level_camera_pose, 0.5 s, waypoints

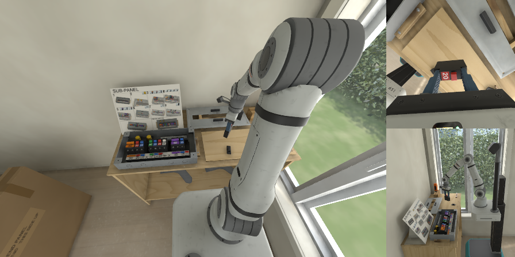R 206 539 487, 1 100 -1, 51 0 86, 45. Base. Head -5 49. Camera 694, 0 76 66, 100 0 0
R552635372501600499551500586045 B500500500 E500500

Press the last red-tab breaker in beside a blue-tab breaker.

R502635362501600499502501600033
